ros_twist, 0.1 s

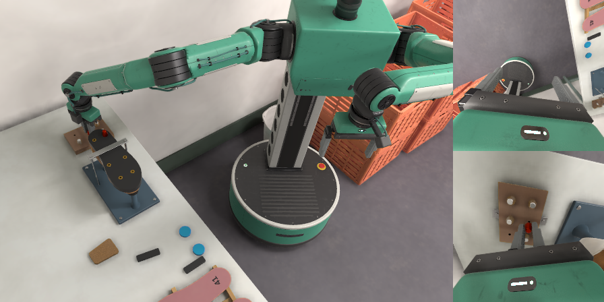R 221 -859 58, 1 0 -100, 57 82 0, 16. L 570 -98 386, 0 0 -100, 0 -100 0, 110. Base. Camera 1189 -475 1125, -64 8 -77, 3 100 7

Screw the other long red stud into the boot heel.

right_twist: {linear: {x: 0.000, y: 0.002, z: 0.220}, angular: {x: 0.00, y: 0.00, z: 0.43}}
right_gripper: {position: 0.009}
left_twist: {linear: {x: 0.000, y: 0.000, z: 0.000}, angular: {x: 0.00, y: 0.00, z: 0.00}}
left_gripper: {position: 0.110}
cmd_vel: {linear: {x: 0.000, y: 0.000}, angular: {z: 0.00}}
